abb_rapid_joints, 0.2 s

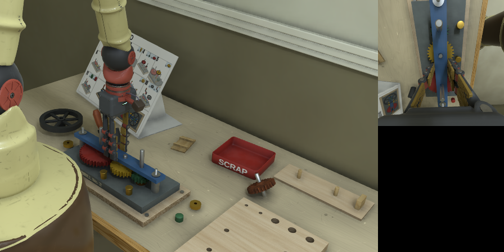R joints -9 17 39 106 0 18 -75, 464 69 106, -1 0 -100, -99 12 1, 36. Torso joints 382. Base. Camera -412 -665 823, 76 44 -48, 54 -84 8
MoveAbsJ [-8.9,16.8,39.4,106.4,0.1,17.6,-74.5], vmax, fine, tool0;
g_MoveTo 35.7;
Set_torso [381.8];
Set_base [0.0,0.0,0.0];

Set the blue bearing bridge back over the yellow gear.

MoveAbsJ [-8.8,16.7,39.4,106.4,0.0,17.7,-74.4], vmax, fine, tool0;
g_MoveTo 46.9;
Set_base [0.1,0.0,0.0];
